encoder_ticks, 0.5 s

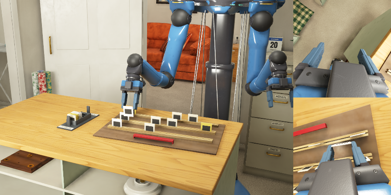R joints 17 19 106 9 -100 -9, 590 -337 116, 44 3 -90, -7 -100 -7, 49. L joints 21 -5 142 0 -109 0, 411 344 147, 45 17 -88, 36 -93 0, 94. Torso joints 698. Base. Camera 1998 205 629, -91 -29 -30, -31 95 1
2244,2259,3259,2153,905,1948,49,2291,1995,3669,2051,804,2045,94,698,0,0,2048

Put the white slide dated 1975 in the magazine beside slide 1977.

2416,2326,3150,2235,915,1832,44,2291,1995,3669,2051,804,2045,94,698,0,0,2048
